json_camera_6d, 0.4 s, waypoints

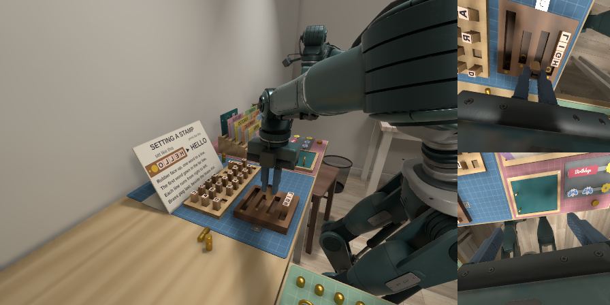R 275 -179 786, 1 92 40, 38 -38 84, 110. L 102 87 546, 1 91 41, 88 19 -43, 15. Base. Camera 387, -1 -91 -40
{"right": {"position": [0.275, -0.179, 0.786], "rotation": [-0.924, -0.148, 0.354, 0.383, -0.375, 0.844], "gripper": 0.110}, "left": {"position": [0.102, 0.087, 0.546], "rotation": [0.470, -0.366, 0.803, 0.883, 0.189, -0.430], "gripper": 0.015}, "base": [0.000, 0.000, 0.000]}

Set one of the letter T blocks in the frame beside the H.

{"right": {"position": [0.275, -0.179, 0.786], "rotation": [-0.924, -0.148, 0.354, 0.383, -0.376, 0.844], "gripper": 0.110}, "left": {"position": [0.134, 0.121, 0.531], "rotation": [0.470, -0.364, 0.804, 0.883, 0.184, -0.433], "gripper": 0.000}, "base": [0.000, 0.000, 0.000]}
